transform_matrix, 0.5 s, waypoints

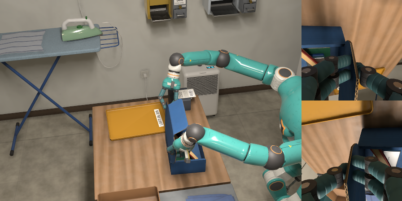R 705 -184 980, 30 42 -86, -95 17 -25, 0, tips 0 -9 145, 12 7 146, -12 7 146. L 722 140 982, 25 -45 -86, 97 6 25, 0, tips 0 8 145, 12 -8 146, -12 -7 146. Base. Camera 930 1322 2197, -8 -79 -61, -99 13 -4
right matrix: -0.039 -0.954 0.297 0.705 -0.890 0.169 0.424 -0.184 -0.455 -0.248 -0.855 0.980; gripper: 0.000; thumb: 0.000 -0.009 0.145; index: 0.012 0.007 0.146; middle: -0.012 0.007 0.146
left matrix: 0.061 0.965 0.254 0.722 0.893 0.061 -0.446 0.140 -0.446 0.254 -0.858 0.982; gripper: 0.000; thumb: 0.000 0.008 0.145; index: 0.012 -0.008 0.146; middle: -0.012 -0.007 0.146
base: 0.000 0.000 0.000

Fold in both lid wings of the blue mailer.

right matrix: -0.420 -0.804 0.420 0.683 -0.731 0.574 0.368 -0.172 -0.538 -0.153 -0.829 0.979; thumb: 0.000 0.003 0.139; index: 0.012 -0.002 0.142; middle: -0.012 -0.002 0.142
left matrix: -0.329 0.858 0.394 0.699 0.777 0.483 -0.404 0.132 -0.537 0.173 -0.826 0.981; thumb: 0.000 -0.003 0.139; index: 0.012 -0.001 0.142; middle: -0.012 0.005 0.141
